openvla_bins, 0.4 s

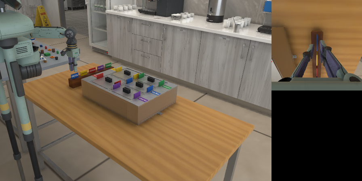R -422 -150 1680, -2 90 44, -72 -32 62, 18. Base. Camera 750, 2 -90 -44

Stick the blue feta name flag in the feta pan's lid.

126 139 134 127 127 126 38 128 128 128
